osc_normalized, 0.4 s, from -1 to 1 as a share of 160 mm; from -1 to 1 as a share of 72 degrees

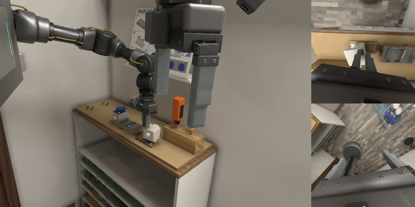R 441 -396 467, 0 0 -100, 0 -100 0, 110. L 591 226 111, 1 0 -100, -28 96 0, 14. Base. Camera 316 -661 570, 32 88 -35, 95 -32 5

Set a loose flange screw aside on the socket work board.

[0.000, 0.000, 0.000, 0.000, 0.000, 0.000, -1.00, -0.008, 0.014, 0.057, 0.000, 0.000, 0.000, 0.75, 0.000, 0.000, 0.000]
